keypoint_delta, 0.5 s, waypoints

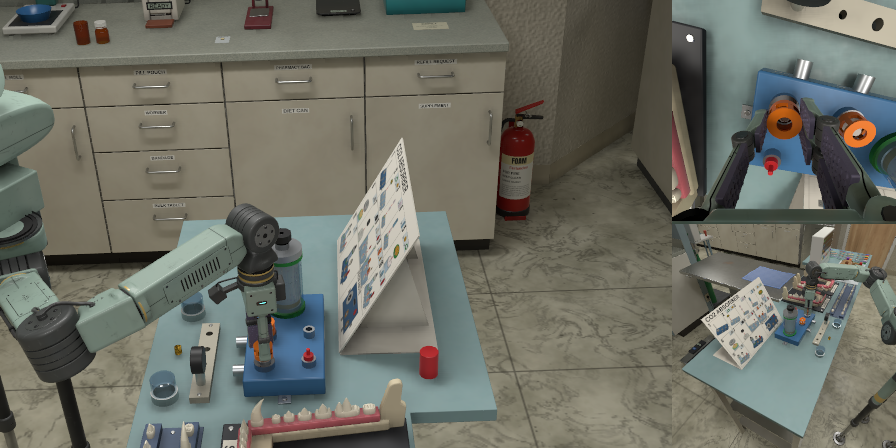R -164 1000 1289, 0 100 0, -24 0 97, 33. Base. Camera 1090, -2 50 86, 100 3 0

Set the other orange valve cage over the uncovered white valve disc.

R500511500499501504501501496
